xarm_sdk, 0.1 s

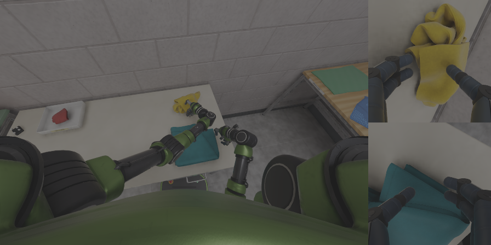R 383 -236 894, 16 2 -99, -74 -66 -13, 43, tips 0 -30 145, 12 29 147, -12 29 147. L 644 -30 860, 56 43 -71, 56 43 71, 49, tips 0 34 146, 12 -33 147, -12 -32 146. Base. Head 0 62. Camera 97 -2 1645, 47 0 -88, 0 -100 0
right.set_servo_cartesian([383.0, -235.6, 894.3, -172.3, -5.0, -48.6])
right.set_gripper_position(287)
right.move_thumb(0.0, -30.5, 145.2)
right.move_index(11.5, 29.1, 146.9)
right.move_middle(-11.5, 29.2, 146.8)
left.set_servo_cartesian([644.1, -30.2, 860.5, 135.0, -0.1, 127.7])
left.set_gripper_position(332)
left.move_thumb(0.0, 33.8, 145.5)
left.move_index(11.5, -32.6, 146.7)
left.move_middle(-11.5, -32.4, 146.3)
base.move(0.0, 0.0, 0.0)
head.move(0.0, 62.0)

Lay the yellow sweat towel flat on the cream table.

right.set_servo_cartesian([383.0, -235.4, 894.3, -172.3, -5.0, -48.6])
right.set_gripper_position(283)
right.move_thumb(0.0, -30.7, 145.1)
right.move_index(11.5, 28.6, 147.4)
right.move_middle(-11.5, 28.5, 146.1)
left.set_servo_cartesian([651.2, -22.6, 859.1, 135.0, 0.0, 127.7])
left.set_gripper_position(334)
left.move_thumb(0.0, 34.3, 145.5)
left.move_index(11.5, -33.2, 146.6)
left.move_middle(-11.5, -32.8, 146.4)
base.move(0.0, 0.1, 0.0)
